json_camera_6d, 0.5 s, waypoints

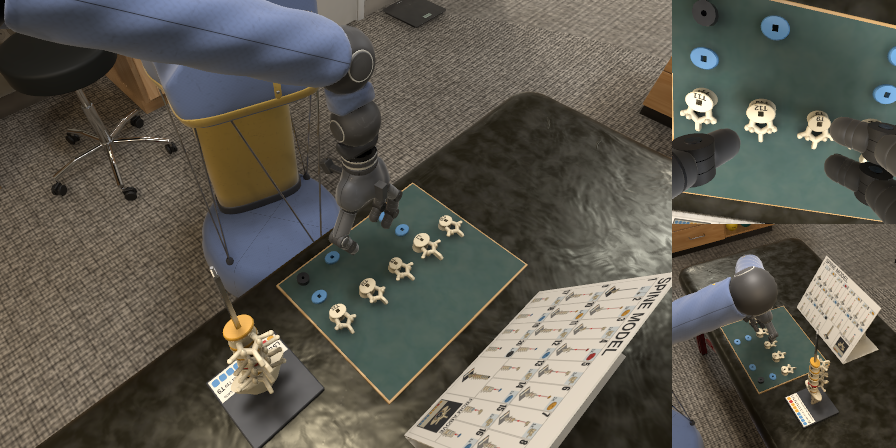R 60 17 892, 11 66 75, 64 -62 45, 64, tips 0 -44 170, 15 43 172, -15 42 172. Base. Camera 1551, -3 -61 -79
{"arm": {"position": [0.060, 0.017, 0.892], "rotation": [-0.757, -0.430, 0.492, 0.643, -0.621, 0.447], "gripper": 0.064, "thumb": [0.000, -0.044, 0.170], "index": [0.015, 0.043, 0.172], "middle": [-0.015, 0.042, 0.172]}, "base": [0.000, 0.000, 0.000]}

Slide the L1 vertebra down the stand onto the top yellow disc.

{"arm": {"position": [0.176, -0.002, 0.991], "rotation": [-0.870, -0.374, 0.321, 0.491, -0.710, 0.505], "gripper": 0.065, "thumb": [0.000, -0.044, 0.170], "index": [0.015, 0.043, 0.172], "middle": [-0.015, 0.043, 0.172]}, "base": [0.000, 0.000, 0.000]}
